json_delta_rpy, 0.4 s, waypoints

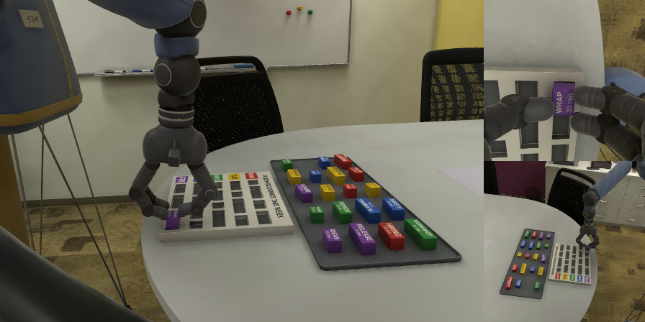R 531 -380 45, -12 6 -99, -99 -10 12, 17, tips 0 -21 158, 15 18 160, -15 18 160. Base. Camera 691 -1073 359, -4 96 -29, 100 3 -3

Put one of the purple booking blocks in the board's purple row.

{"arm": {"position": {"x": -3.3, "y": 1.9, "z": -7.0}, "rotation": {"roll": -3.6, "pitch": -5.8, "yaw": 0.1}, "grip": 0.01, "thumb": {"thumb_x": 0.0, "thumb_y": 2.7, "thumb_z": -1.3}, "index": {"index_x": 0.0, "index_y": -2.8, "index_z": -1.0}, "middle": {"middle_x": 0.0, "middle_y": -1.7, "middle_z": -0.5}}}
